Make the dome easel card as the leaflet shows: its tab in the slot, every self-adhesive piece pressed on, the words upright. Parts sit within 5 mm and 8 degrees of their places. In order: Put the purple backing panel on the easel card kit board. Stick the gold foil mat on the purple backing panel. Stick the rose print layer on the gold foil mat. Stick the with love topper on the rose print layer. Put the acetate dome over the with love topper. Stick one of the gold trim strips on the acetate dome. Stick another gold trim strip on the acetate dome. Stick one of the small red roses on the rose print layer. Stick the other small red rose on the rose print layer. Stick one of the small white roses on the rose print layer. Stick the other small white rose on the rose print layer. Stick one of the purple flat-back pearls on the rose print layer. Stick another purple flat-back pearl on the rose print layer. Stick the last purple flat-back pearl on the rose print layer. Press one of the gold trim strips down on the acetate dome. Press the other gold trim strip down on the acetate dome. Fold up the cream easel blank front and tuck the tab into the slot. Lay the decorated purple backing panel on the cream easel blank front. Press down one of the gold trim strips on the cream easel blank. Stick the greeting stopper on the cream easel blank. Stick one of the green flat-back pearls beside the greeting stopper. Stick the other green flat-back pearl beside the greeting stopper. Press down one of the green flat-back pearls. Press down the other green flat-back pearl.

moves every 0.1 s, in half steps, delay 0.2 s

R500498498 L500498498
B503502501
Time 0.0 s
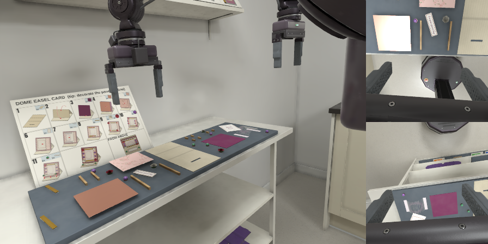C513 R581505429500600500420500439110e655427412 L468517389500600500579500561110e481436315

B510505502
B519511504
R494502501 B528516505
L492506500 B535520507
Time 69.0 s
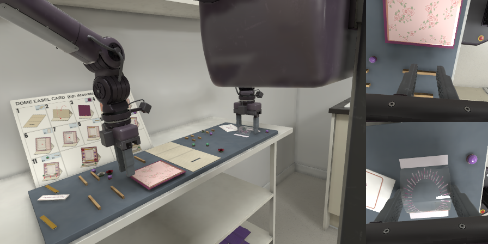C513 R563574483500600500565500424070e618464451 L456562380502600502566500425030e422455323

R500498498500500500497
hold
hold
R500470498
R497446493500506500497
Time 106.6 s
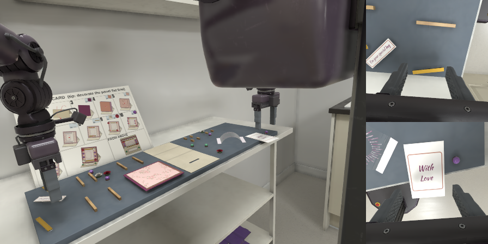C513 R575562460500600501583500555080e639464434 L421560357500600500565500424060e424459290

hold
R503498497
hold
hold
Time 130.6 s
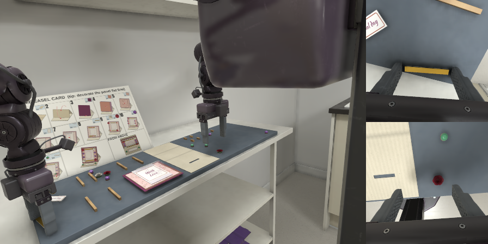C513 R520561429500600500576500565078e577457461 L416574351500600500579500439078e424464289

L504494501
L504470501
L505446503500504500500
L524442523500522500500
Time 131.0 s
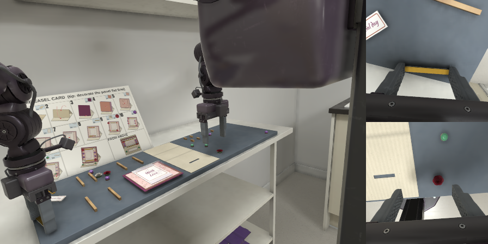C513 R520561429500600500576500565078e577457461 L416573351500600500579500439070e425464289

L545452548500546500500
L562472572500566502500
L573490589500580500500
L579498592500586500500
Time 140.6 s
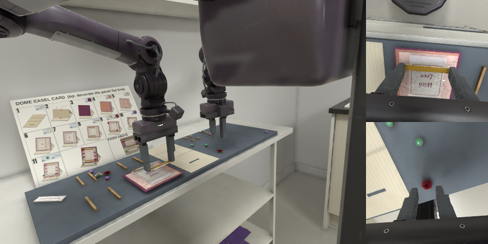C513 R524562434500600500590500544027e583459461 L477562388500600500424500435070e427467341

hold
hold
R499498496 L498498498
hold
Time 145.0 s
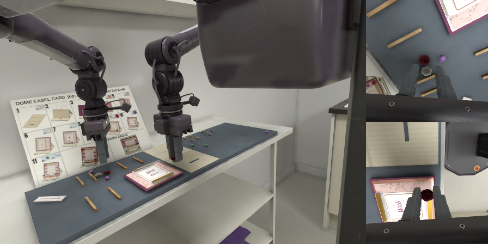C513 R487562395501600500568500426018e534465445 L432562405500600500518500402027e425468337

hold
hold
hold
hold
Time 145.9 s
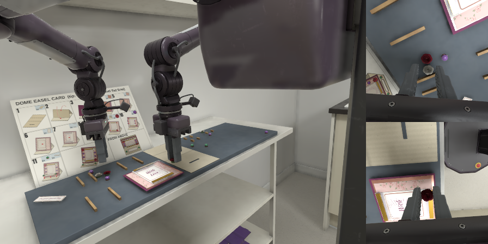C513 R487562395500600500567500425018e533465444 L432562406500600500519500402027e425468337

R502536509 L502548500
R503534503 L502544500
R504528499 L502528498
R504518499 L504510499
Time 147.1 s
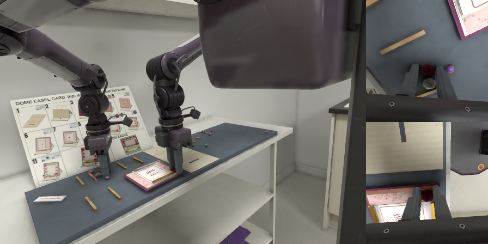C513 R487572397500600500567500426018e533470444 L432574406500600500519500402027e426474339

hold
R504504499500500500510
R504502499500500500506
R502498498
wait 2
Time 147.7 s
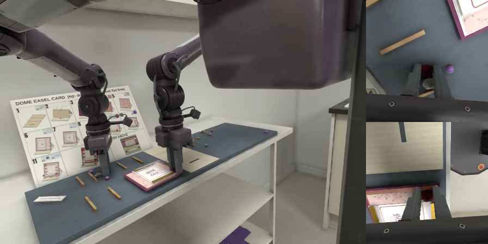C513 R487572397500600500567500426023e533470444 L432574406500600500519500402018e426474339

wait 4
R504498501
L504498501
R504498501
hold
hold
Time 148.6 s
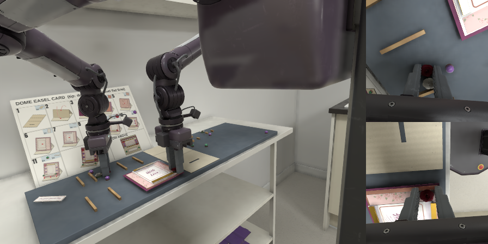C513 R487571397500600500567500425024e533470444 L432574406500600500519500402018e426474339

hold
R504468499 L504476499e500482502
R505442503500498500503 L507454497500498502500
R510454521500496500500 L523444488500484502500
R517476546500494500500 L547450479500468500500e493480484
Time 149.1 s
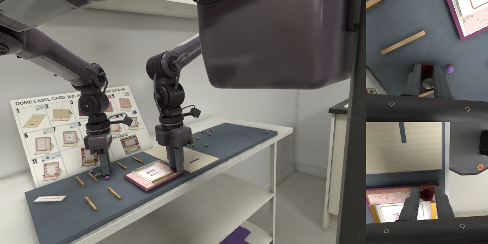C513 R487569397500600500567500425024e534468444 L432572406500600500519500402018e426472339

R524490579500490500500 L569468472500452500500e495484487
R529498602500486500500 L583490464500440500500e498490498
R534500611500484500500 L574500469498446500500e498492498
R533498613500484500500 L556498477500460498500e501496504
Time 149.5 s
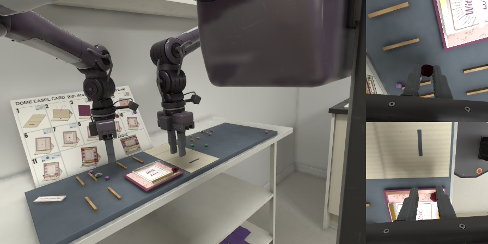C513 R490562407500600500570500429027e542463450 L441562402500600501541501409018e424467335

R532498611500484500500 L530498486500478498500e502504502
R532500611500484500500 Le502506502
R532500611500484500500
R530498609500484500500 L500500498
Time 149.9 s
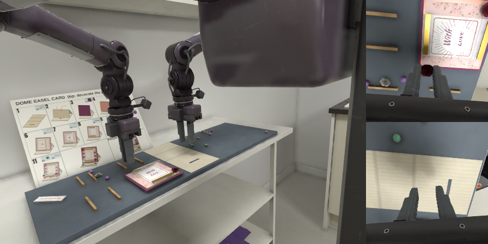C513 R497562432500600500579500438027e557458457 L453561397500600501566501425018e424466334

R530498611502484500500
R532498611502484500500
R532498609500484500500
R532498609500484500500e506492499
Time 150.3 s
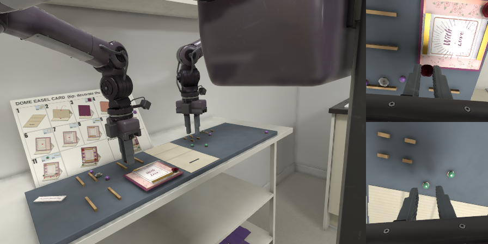C513 R503562458500600500586500448027e569456460 L453562397500600501567500426018e424467334

R530498611502482500500e500504500
R529496606502484500500e492520500
R528498592502486500500e484520499
R522500570502488500500e482522498
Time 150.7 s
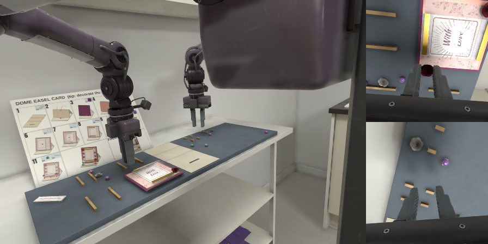C513 R510562483500600500592500460027e572456460 L453562397500600500567500426018e424467334

R513498537e486518499
hold
hold
hold
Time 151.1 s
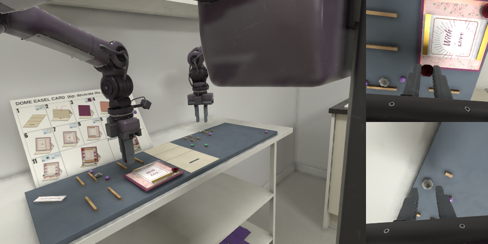C513 R515562499500600500595500467027e571459461 L453562397500600501567500426018e424467334

hold
hold
R501500496
R499500494 L498500498
hold
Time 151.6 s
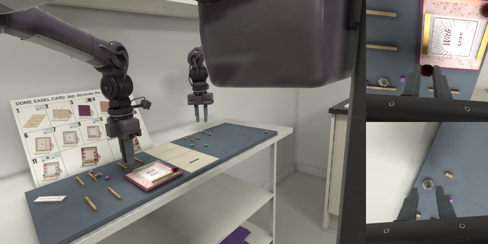C513 R515562499500600500595500467027e571459461 L453562397500600501567500426018e424467334

hold
hold
R503518497 L500516498
R503540497 L500532500
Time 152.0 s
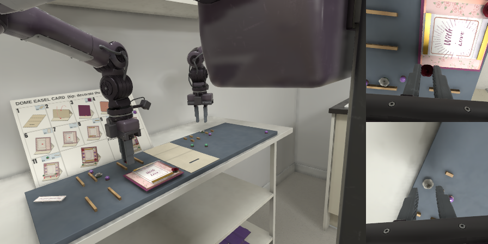C513 R514562498500600500594500467027e571459461 L453562397500600501567500425018e424467334

R501548496 L500538500
R501544496 L500534500
R501528496 L501526496
R500510498 L501516496
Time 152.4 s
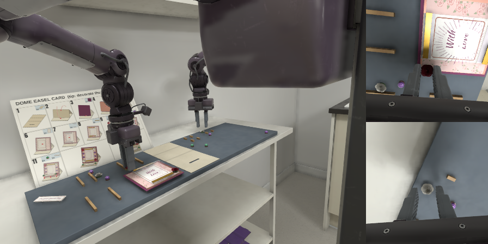C513 R514569498500600500594500467027e569464460 L453568397500600500567500425018e425470335

R501500496
hold
L501508496498500500500
R500498500500500500488
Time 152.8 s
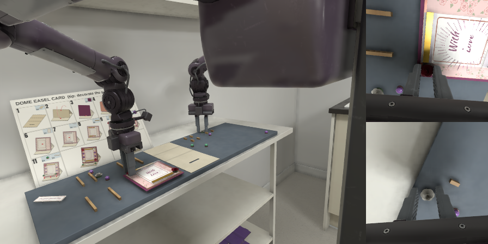C513 R515574498500600500595500467027e568466460 L453571397500600501567501426018e425472335

R500498498
hold
hold
hold
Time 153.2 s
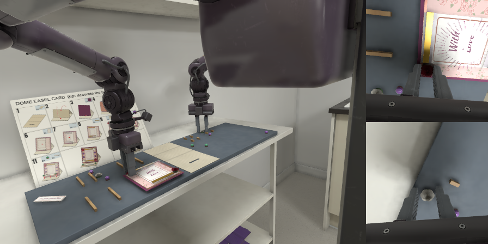C513 R515574498500600500595500467027e568466460 L453571397500600500567500426018e425472336

hold
L503506497500500500510
L503502497500500500506e502494509
L503500497e502494509
hold
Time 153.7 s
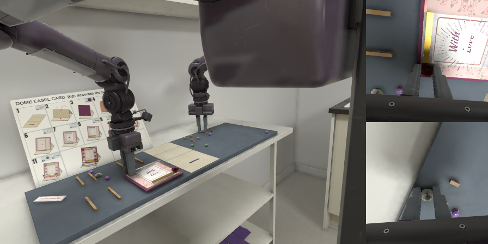C513 R514574498500600500594500467018e568466460 L453571397500600500567500426018e425472336

hold
hold
hold
hold
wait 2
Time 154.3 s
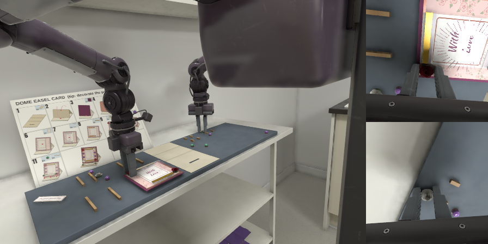C513 R514574498500600500594500467018e568466460 L453571397500600500567500426024e425471336

R503496497
hold
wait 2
R501472496 L500468498
R498448491 L496442499500500500503
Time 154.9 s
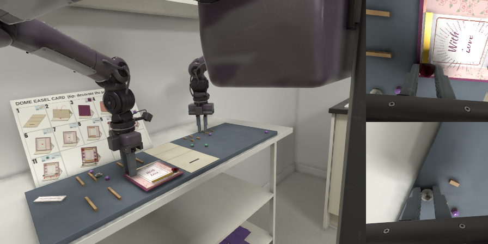C513 R515573498500600500594500467018e569466460 L453571397500600500567500426024e425471336

R485444466500506500500 L477452501
R471454435500512500500 L452476506
R457472413500514500500 L419490516500502500500
R450492399500516498500e472496496 L397498521
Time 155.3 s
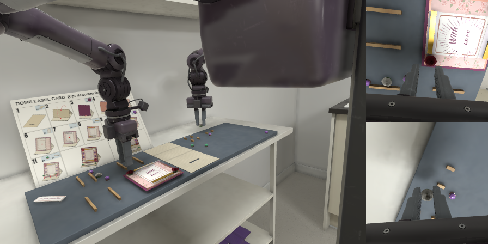C513 R512564493499600500593501464018e571461461 L449562398500600500567500426024e424467334

R447500395500518498500 L406500521500502500500
R449498395498518500500 L429500516
R451498394498518500500 L464498507
R453500394500518500500
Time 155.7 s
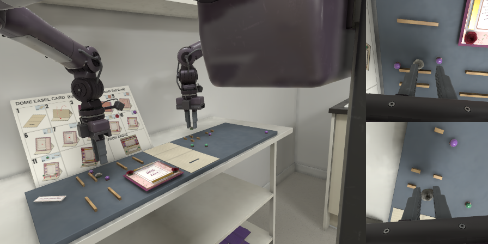C513 R501562472500600501588500453018e568460460 L429562403500600500566500425027e424465334

R453500396500516502500
R451498395500516502500e437510480
R448498397500518500500
R448500397498518500500
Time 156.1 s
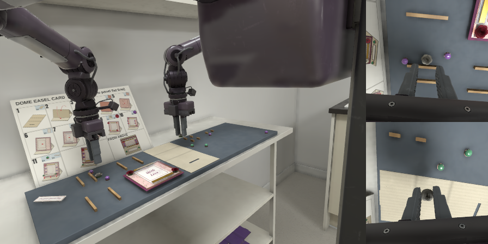C513 R489562448500600500581500441018e559463458 L426562403500600500566500424027e424465334

R451500395498518500500
R452498398500518500500e426514456
R459498414500516500500e432494455
R469498434500512502500e445480462
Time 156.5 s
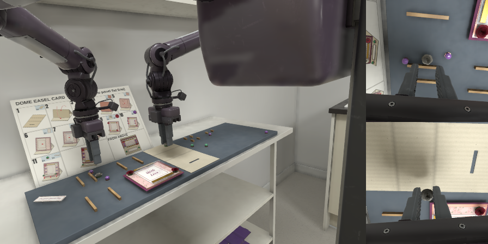C513 R477562425500600500572500431018e544466451 L426562404500600500566500425027e424465335

R485500464e472484478
Re490498492 Le500500510
R504498501500500500500
hold
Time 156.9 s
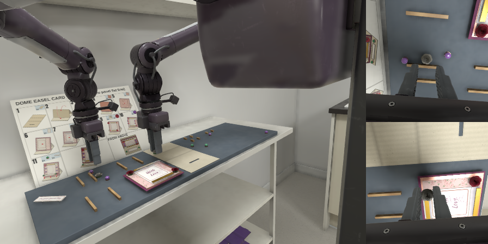C513 R471562413500600500567500426018e533464444 L426562403500600500566500425027e424465335

hold
R502498498
R502498500
hold
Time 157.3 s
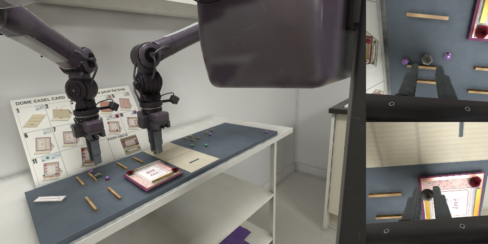C513 R471562414500600500567500426018e533464444 L426562404500600500566500425027e424464335

L504498499
hold
hold
hold
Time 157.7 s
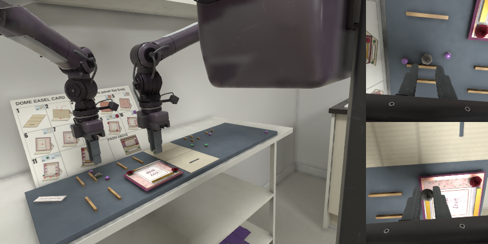C513 R471562414500600500567500426018e533464444 L426562403500600500566500425027e424464335

R504516499 L502518498
R507532497 L502540500
R504536499 L502548500
R502532500 L502544500
R504526499 L504528501
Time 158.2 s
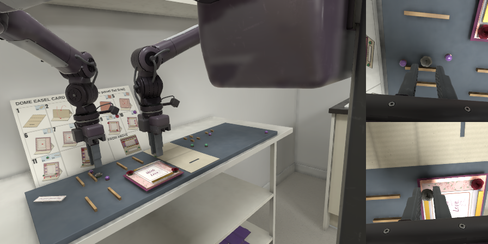C513 R472566413500600500567500426018e532466443 L426566403500600500566500425027e424467336

R504516499 L504510499
R504508499 L505502497
R504506499
hold
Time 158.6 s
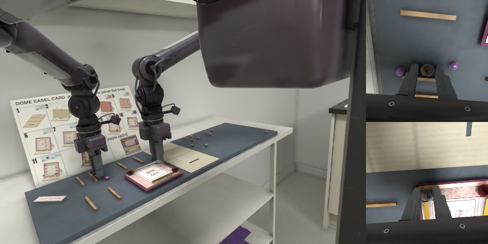C513 R472571414500600500567500426018e532469443 L426573404500600500566500425027e425470337

L500498502500500500488
L502498500
hold
hold
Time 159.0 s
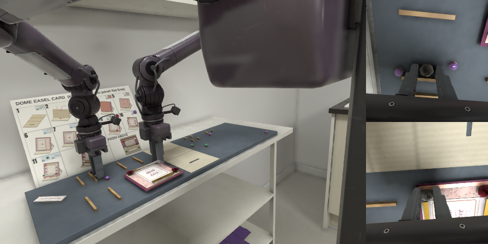C513 R472571414500600500567500426018e532469442 L426574403500600500566500424027e425471337

hold
hold
R504504499500500500506
R504502499
R504500499
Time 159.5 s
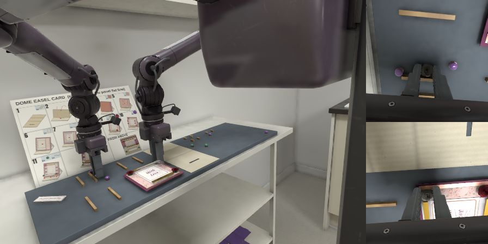C513 R472571414500600500567500426018e532469442 L426574403500600500566500424018e425471337

R504498499
hold
hold
hold
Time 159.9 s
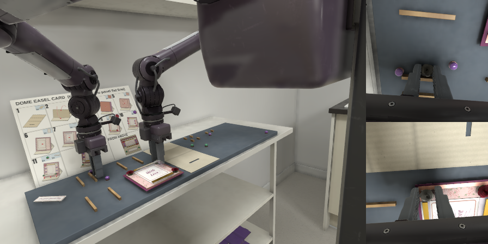C513 R472571413500600500567500426024e532469443 L426574403500600500566500425018e425470337

hold
hold
R504500501 L506498501
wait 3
R504468499 L502470498
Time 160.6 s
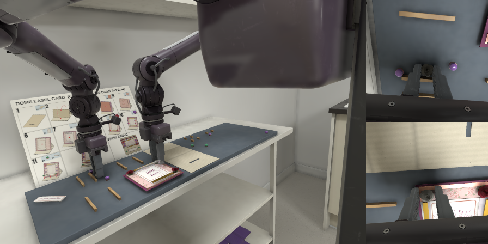C513 R472571414500600500567500426024e532469443 L426573404500600500566500425018e425470337

R505442503500500500497 L511442494
R518452520500498500500 L544442477
R538476543500496500500 L579458457e491484474
R555490571500492500500 L599478445e492490470
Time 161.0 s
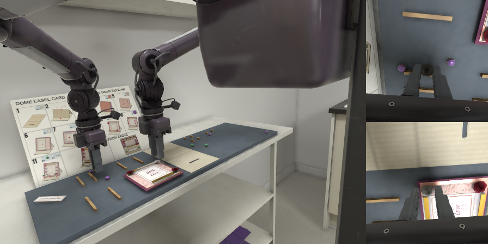C513 R472565414500600500567501426024e533466444 L427567403500600500566500424018e424468335

R568498594498490500500 L609492441500498500500e496502481
R575500602498490500500 L611500438
R574498604500490500500e580480535 L609500441
R575500600500490500500e576480526 L593500448e505496515
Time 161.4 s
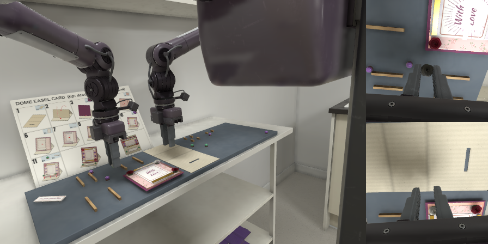C513 R483562429500600500571500430021e546462453 L447562392500600501566501425018e422465328

R573498597500490500500 L572500458e504486521
R573498599502490500500 L540498476
R573500601502490500500
R573500601500490500500
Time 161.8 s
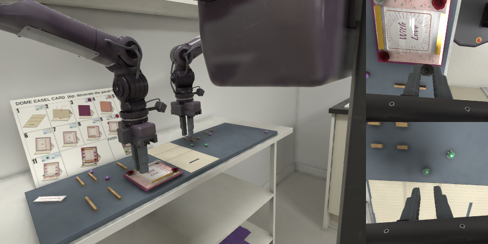C513 R499562452500600500576500435021e565458459 L467562381499600501566501425018e423465329

R571498597500490500500
R562498583500492498500
R550498564500494498500e516494499 L500500498500498500500
R527498534502496500500
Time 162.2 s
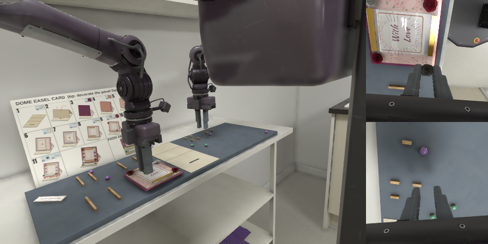C513 R515562475499600500581500441021e580457461 L468562380500600500566500425018e423465329

R506496509 L501498496
hold
R499498496
hold
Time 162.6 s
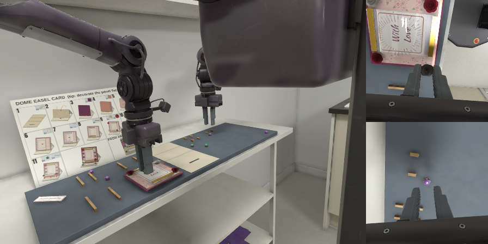C513 R522562484500600500583500444021e584456461 L469562380500600500567500426018e423465329

hold
R499498496 L500500498
L498500498
R499498496
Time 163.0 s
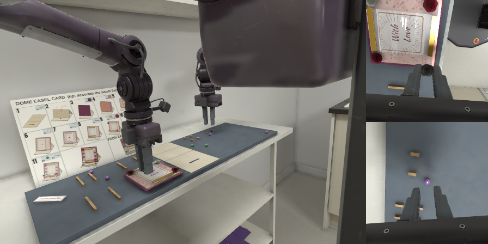C513 R522562484500600500583500444021e583456461 L469562380500600500567500426018e423465329

hold
hold
hold
R501520496 L498516498
R501542496 L498532500
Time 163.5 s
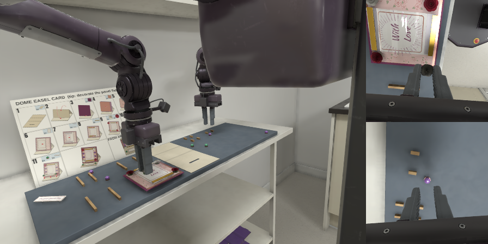C513 R521562483500600500583500444021e583456461 L468562380500600500567500426018e423466329

R500550498 L498536500
R500544498 L498534500
R500528498 L500526498
R501510496 L503516497
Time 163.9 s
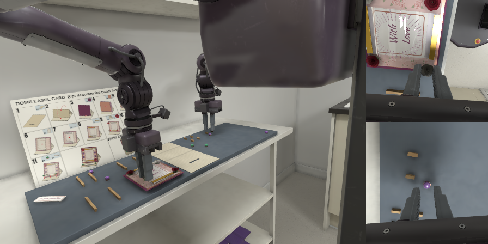C513 R521570483500600500583500444021e581460461 L468567380500600500567500426018e423469330

L503508497
hold
R500500500500500500488
L501506496
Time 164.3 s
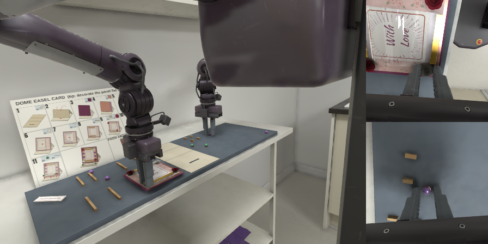C513 R521574483500600500583500444021e580462461 L468571380500600500567501426019e423471330

R500498498
hold
hold
hold
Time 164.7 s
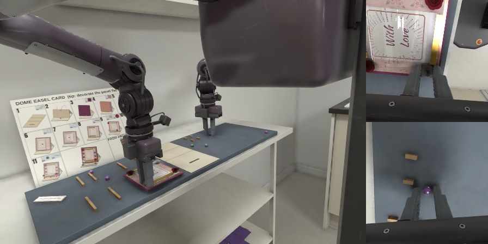C513 R521574483500600500583500444013e580462461 L468571380500600500567500426018e423471330

L501504496500500500506
L501502496
L501498496
hold
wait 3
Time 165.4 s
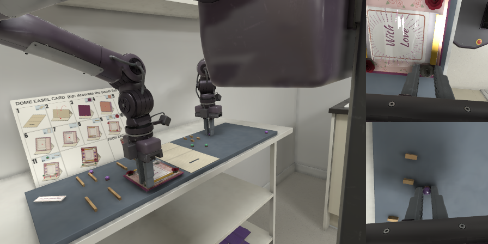C513 R521574483500600500583500444012e580462461 L468571380500600500567500426024e423471330

hold
R501472496 L500468498e498480500
R498446491 L498442502500498500497e497466497
R479442463500502500500 L479452512500492500500e497470495
R462456429500506500500 L454478525500484500500
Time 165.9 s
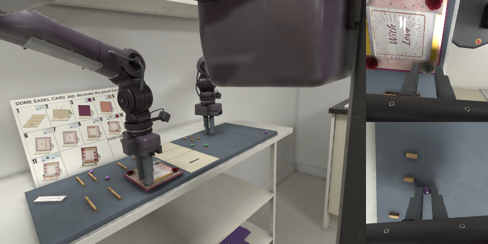C513 R521570483500600500583500444012e581461461 L468567380500600500567500426024e423469330

R448476409500506498500e464488498 L421492543500472500500
R440492399500508498500 L396498558500464500500
R435498394500508500500 L388498564500460500500
R437500393500508500500 L391498563500460500500e507494532
